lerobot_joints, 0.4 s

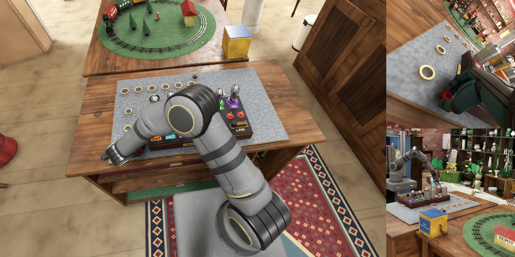R joints -27 48 32 104 95 -55 -51, 397 311 28, -1 -1 -100, 97 -25 0, 20, tips 13 21 104, 18 54 105, 3 53 105. Torso joints 520. Base. Head -9 56. Camera 10 149 725, 55 -8 -83, -15 -99 0
{"j1.pos": -27.3, "j2.pos": 47.9, "j3.pos": 32.1, "j4.pos": 104.2, "j5.pos": 95.0, "j6.pos": -55.0, "j7.pos": -50.7, "grip.pos": 24, "thumb_x.pos": 12.7, "thumb_y.pos": 21.2, "thumb_z.pos": 104.5, "index_x.pos": 18.0, "index_y.pos": 53.6, "index_z.pos": 105.5, "middle_x.pos": 3.1, "middle_y.pos": 53.3, "middle_z.pos": 105.4, "t1.pos": 519.8, "forward.pos": 0.0, "left.pos": 0.0, "turn_left.pos": 0.0, "pan.pos": -8.6, "tilt.pos": 56.2}

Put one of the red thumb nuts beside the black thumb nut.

{"j1.pos": -20.3, "j2.pos": 35.2, "j3.pos": 37.8, "j4.pos": 107.4, "j5.pos": 105.1, "j6.pos": -56.2, "j7.pos": -62.5, "grip.pos": 5, "thumb_x.pos": 13.6, "thumb_y.pos": 31.4, "thumb_z.pos": 102.4, "index_x.pos": 17.0, "index_y.pos": 46.6, "index_z.pos": 103.5, "middle_x.pos": 3.1, "middle_y.pos": 49.3, "middle_z.pos": 104.4, "t1.pos": 519.8, "forward.pos": 0.0, "left.pos": 0.1, "turn_left.pos": 0.0, "pan.pos": -8.6, "tilt.pos": 56.2}
